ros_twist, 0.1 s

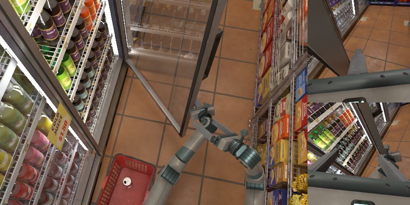R 652 25 935, 58 72 -38, 43 -67 -60, 128. L 907 79 635, 77 35 -54, 43 -90 4, 0. Camera 139 162 2247, 40 8 -91, 20 -98 0

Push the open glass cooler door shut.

right_twist: {linear: {x: 0.004, y: -0.010, z: -0.001}, angular: {x: 0.00, y: 0.00, z: 0.00}}
right_gripper: {position: 0.128}
left_twist: {linear: {x: -0.146, y: 0.173, z: 0.000}, angular: {x: 0.01, y: 0.01, z: 0.31}}
left_gripper: {position: 0.000}
